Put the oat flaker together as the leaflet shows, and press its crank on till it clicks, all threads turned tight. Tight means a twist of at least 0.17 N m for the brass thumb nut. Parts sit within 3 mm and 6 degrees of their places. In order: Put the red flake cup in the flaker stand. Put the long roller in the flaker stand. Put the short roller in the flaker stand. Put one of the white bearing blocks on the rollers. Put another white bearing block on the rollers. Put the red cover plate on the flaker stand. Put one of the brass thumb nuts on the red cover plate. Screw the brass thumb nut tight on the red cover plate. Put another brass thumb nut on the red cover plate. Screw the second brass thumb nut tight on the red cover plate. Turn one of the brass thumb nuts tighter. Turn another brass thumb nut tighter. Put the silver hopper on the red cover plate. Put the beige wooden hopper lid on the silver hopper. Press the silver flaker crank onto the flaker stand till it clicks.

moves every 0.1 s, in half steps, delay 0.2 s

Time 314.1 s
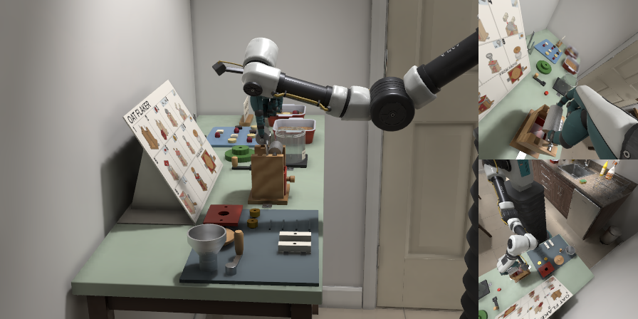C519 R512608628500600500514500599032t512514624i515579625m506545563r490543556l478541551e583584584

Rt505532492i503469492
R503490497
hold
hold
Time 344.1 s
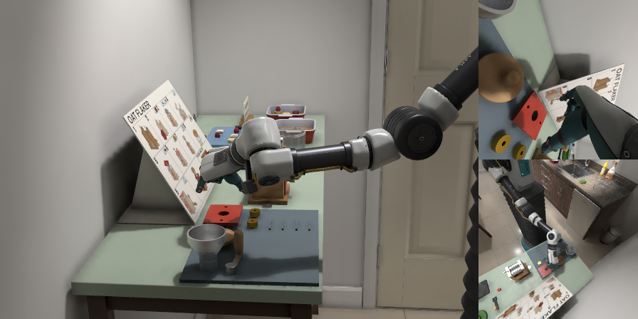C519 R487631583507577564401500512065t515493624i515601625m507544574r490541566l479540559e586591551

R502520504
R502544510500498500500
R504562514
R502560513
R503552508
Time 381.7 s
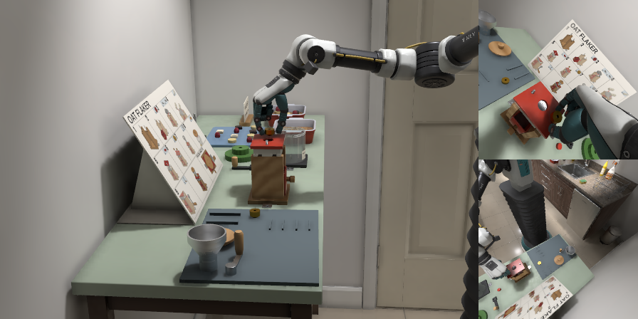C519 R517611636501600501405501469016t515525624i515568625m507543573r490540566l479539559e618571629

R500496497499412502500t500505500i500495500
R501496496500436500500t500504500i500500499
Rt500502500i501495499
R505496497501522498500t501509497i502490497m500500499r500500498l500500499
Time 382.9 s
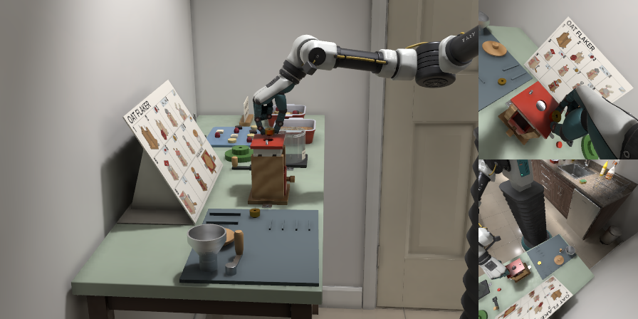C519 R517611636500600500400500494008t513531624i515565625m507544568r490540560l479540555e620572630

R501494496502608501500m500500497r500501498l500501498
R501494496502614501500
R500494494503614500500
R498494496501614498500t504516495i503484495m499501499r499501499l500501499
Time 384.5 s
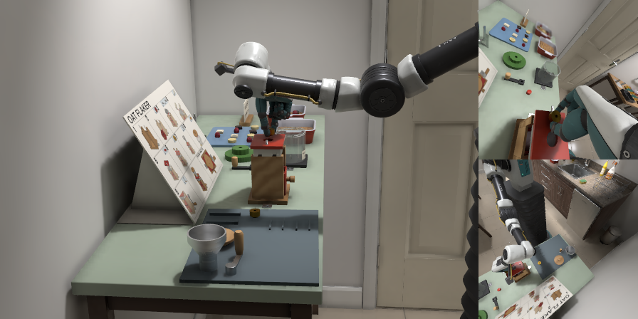C519 R517611635501600500554500584009t514530624i515564625m506545563r490543556l478542551e578577586

R501494498499432502500t500496500i500503500
R503496500499408502500i500502500
R506496500500396500500
R504496498502390501500t500499500m500500502r500499502l500499502
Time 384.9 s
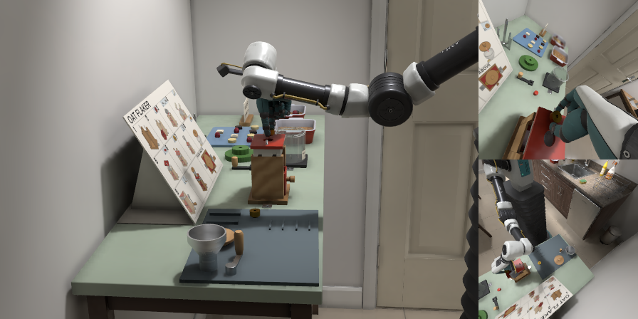C519 R517611636500600500527500596014t514528624i515567626m506545563r490543556l478542551e583582587

R503494497502388501500t501499500m500497504r500499504l500499503
R501494498500388500500m500499507r500497505l501497504
R501496498500388500500m500500504r500499506l501499505
R501496498499388502500m500500503
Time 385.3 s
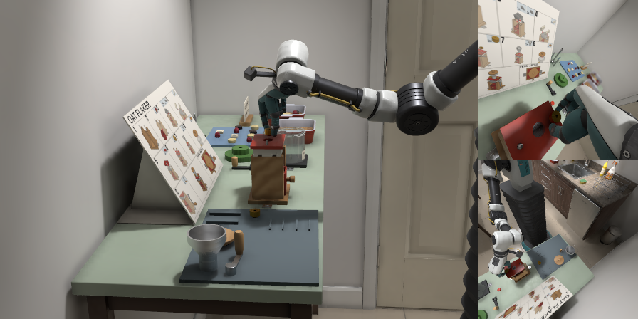C519 R517611636500600501455499589015t514526624i515568626m506543566r490541559l478540553e601592600

R503496497497390500500m500500502r500501503l500501503
R501494498497396500500m500500502r500500502l500500502
R500494497497406500500m500500502r500500502
R498494499499412502500m500500502
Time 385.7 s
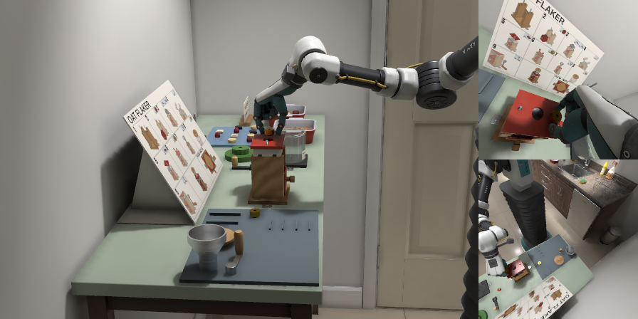C519 R518611636501600501403501525015t515526624i515569626m506543570r490541565l478540558e620579625

R499496502499416502500m500500502
R500496503499418502500
R500496503497418500500t500504500i500493499m500501502l501500501
R500496500498414499500
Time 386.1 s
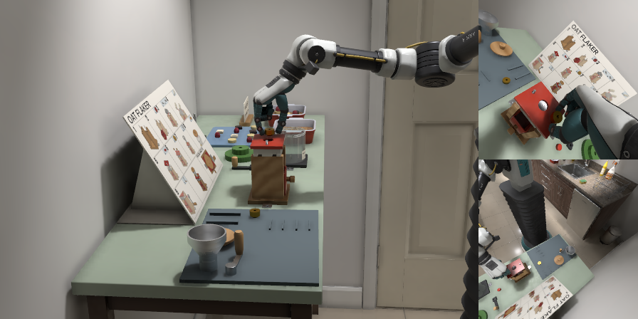C519 R518611636500600501405500468015t515526624i515569626m506542572r490541566l478539559e618571629

R500496497500412500500t500504500i500498499
R501496493499436502500t500504500
R504494493499472502500t500501500
R504496498503522500500t500505499i501494499l500500499
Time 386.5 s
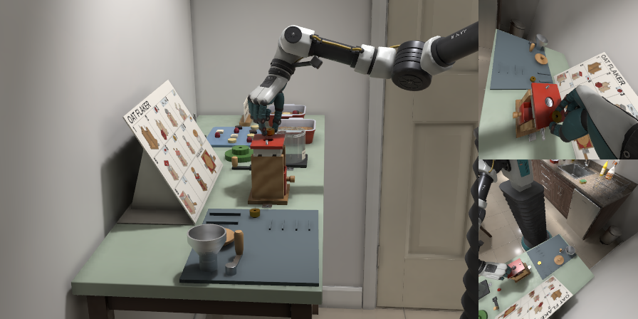C519 R517611636500600500432500427011t515529624i515566625m506543574r490541566l479539560e605571623

R506496500503562500500t501512496i502488497m500500497r500500497l500500497
R506496500503584500500t502518494i503483495
R504496498500588500500t502516495m500500497r500500497l501500497
R503496497499586502500t503514496m500500497r500500497l501501498
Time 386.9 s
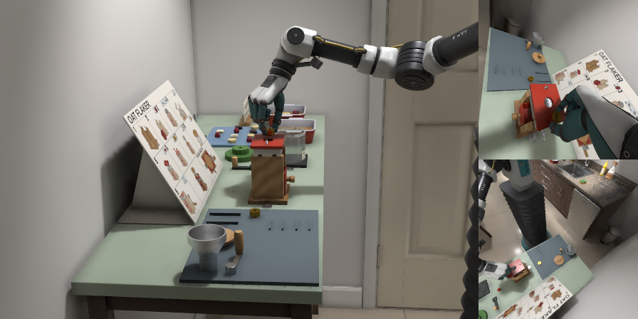C519 R517611636501600500415501447008t514531624i516564625m506543572r490541564l479539557e612571627

R503494497500586503500m500500497l501501498
R503496497502584501500t504514496m500500497r500500497l500500498
R503496497502588501500m500500497l500500498
R503496497500598500500m500500497r500501497l500500498
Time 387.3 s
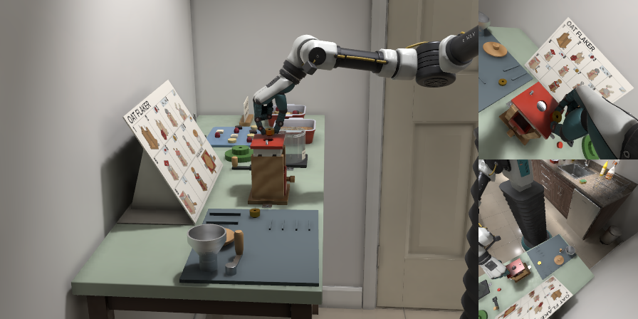C519 R517611636500600500400500494008t514531624i516564625m506544568r490541561l479540555e620571630

R503496497500608500500
R503496497503612500500m500500497r500501498l500501498
R503496497503614500500
R503496497501614498500t503514496m500501498r499501498
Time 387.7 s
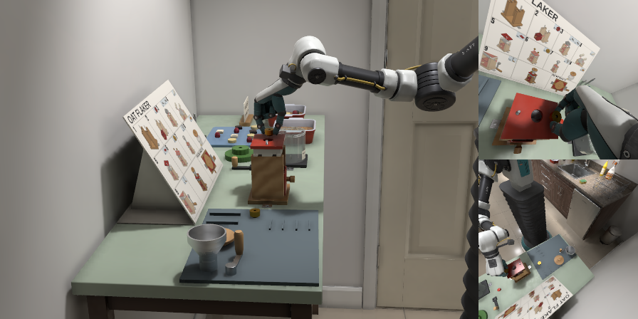C519 R517611636499600499424500564008t515531624i516564625m507544565r490541558l479540552e614587615

R503494497501616498500
R503494497501616498500
R503496497503612497500
R503494497501608498500
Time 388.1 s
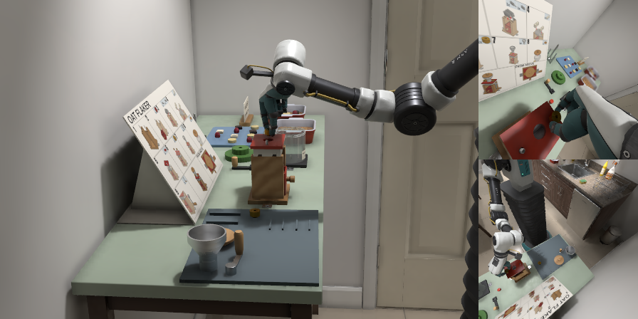C519 R517611636499600499480501598008t515531624i516563625m506544563r490542556l478541551e600591599

R503494497501600498500t502513496i501487496r500501500l500501500
R503494497501568498500t501505499i500494499
R503494497501528498500t500499500i500501500r500499500l500499500
R504496498500478500500t500497500i501502500r500499500l500499500
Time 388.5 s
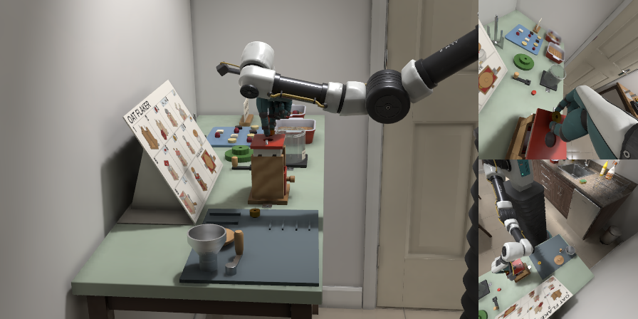C519 R517611636500600500548500588009t515530624i516563625m506545563r490543556l478542551e582580587

R504496498500438500500i501502500
R504496498500410500500t500498500
R504496498502396501500
R503496497502392501500
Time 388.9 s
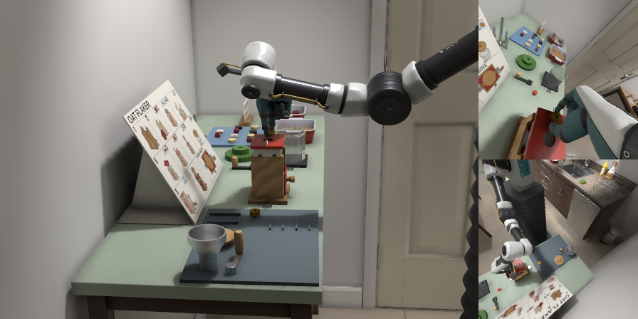C519 R517611636501600500530500595013t515527624i516567625m507545563r490542556l478541551e583581587

R501496498500388500500t500499500m500500501r500500501l501500501
R501494498500390500500i499501500m500499506r500500503l501500503
R501496498499388502500t500499500m500499507r500499503
R503496497499388502500l500500503
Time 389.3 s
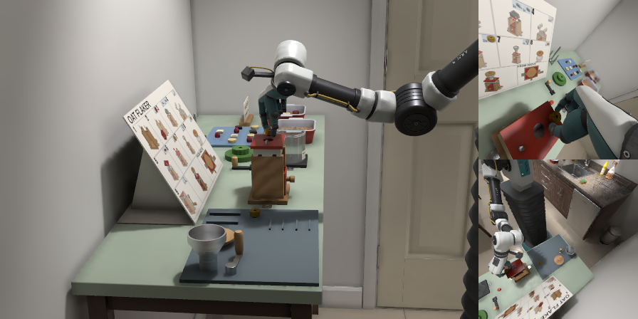C519 R517611636501600501458500591014t515527624i517567625m506544563r490542557l478541552e600591599

R503496497497388500500t500499500r500500502l500500503
R503494497497394500500m500500502r500500502l501498503
R501494498497404500500m500500502r500500502l501498503
R500494500499412502500i499500500m500500502r500500502l501499503
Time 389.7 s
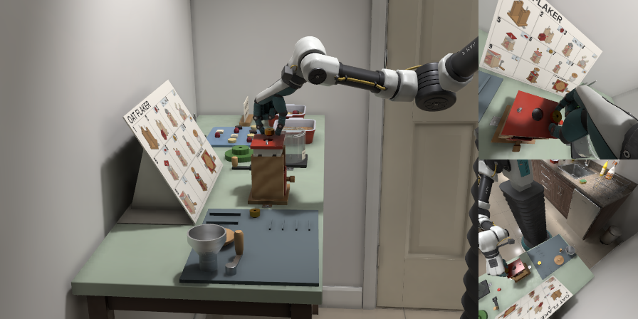C519 R518611636501600501407500537015t515526624i516568626m507543570r490541560l478541556e618583620

R500496500499416502500m500500502r500500502
R499494502499418502500m500500502r500500502l500500501
R499496502497418500500t500504500i500494500m500500502r500499503l500500501
R500496500497414500500
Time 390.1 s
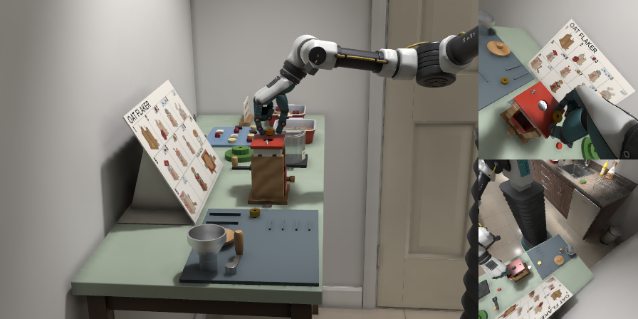C519 R518611635500600501403500477015t515526624i515569626m507543572r490541563l479539559e620572630

R500496497500412500500t500504500i500496500
R502496494500430500500t500504500i500499499
hold
R504496498502512501500t500504499i501493498
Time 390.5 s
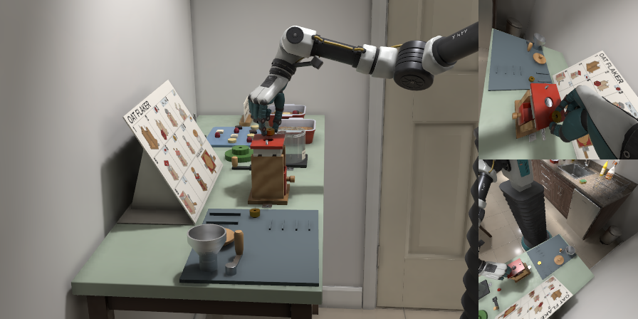C519 R517611636500600500430500428011t515529624i515566626m507543574r490540566l479539560e607571624

R504496501503556500500t501510497i502486497m500500498r500501498l500500498
R506496500502580501500t502516495i503482495m500500497r500500497l501500497
R504496498500586500500t502516495i503481494m500500497r500500497
R503496497499584502500m500500497r500500497l501501497
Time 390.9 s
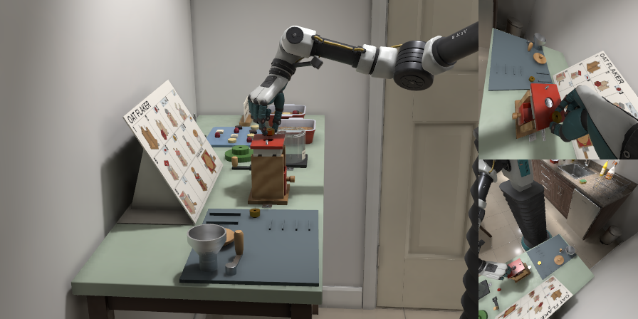C519 R517611636500600500421501439008t515530624i515564625m507543573r490540565l478539559e607571624

R503496497500584500500m500500497r500500497
R503496497502586501500m500500497r500500497l500500498
R503496497502588501500m500500497r500500497l500500498
R503496497502596501500
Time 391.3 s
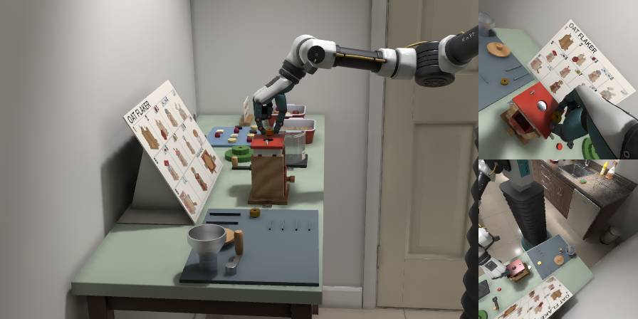C519 R517611636500600500400500499008t514531624i515563625m507543568r490540560l479540555e621573629

R503496497500606500500m500500497r500501498l500501498
R503496497500612500500
R503496497501614498500
R503496497501614498500m500501498r500501498l500501498
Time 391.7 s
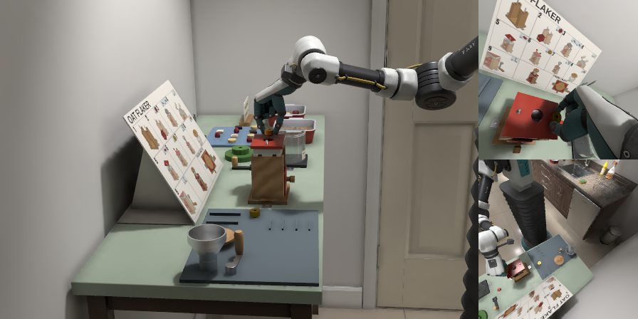C519 R517611636499600499416500554008t515531624i515564625m507544565r490540558l479540553e618583621

R503496497503614497500
R503496497503614497500
R503496497501612498500r499502499
R504496495501610498500
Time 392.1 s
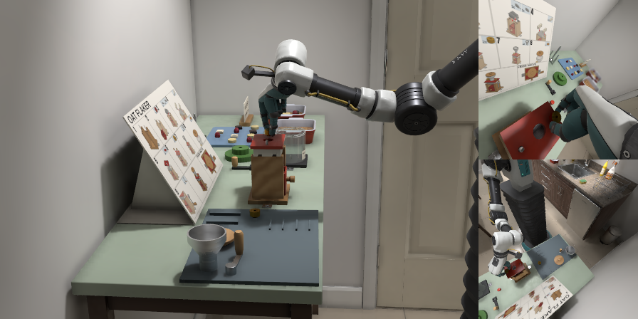C519 R517611636500600499476501597008t515530624i515563625m507544563r490541556l478542551e601591600

R504494495501604498500
R504494495501576498500
R504494495501540498500
hold
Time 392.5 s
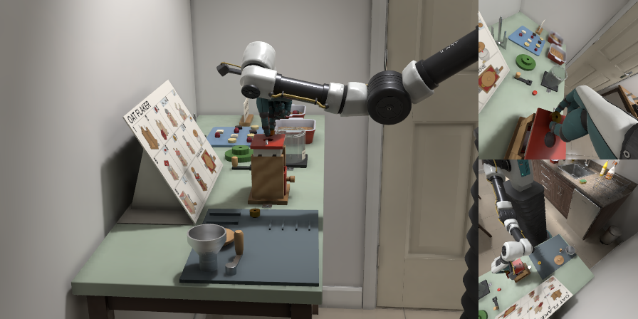C519 R517611636500600500550500587009t515530624i515563625m507545563r490543556l478542551e579578586

hold
Rt502515495i503483494
R503496497t500507498i501492498
R503496497500492500500t499500500i500501500
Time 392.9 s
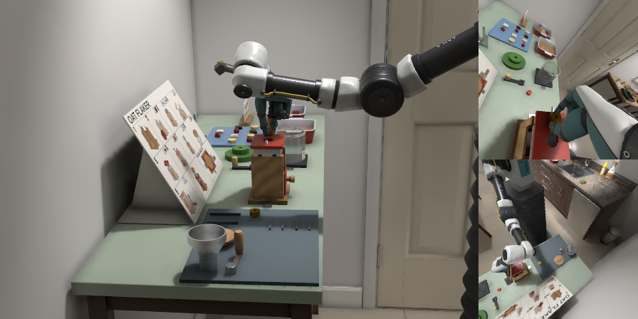C519 R517611636500600500555500584009t515530624i515563625m507545563r490543556l478542551e578576586

R501496498500464500500t500498500i500502500
R503496500500432500500t500496500i500504500
R503496500500408500500
R504496501499396502500
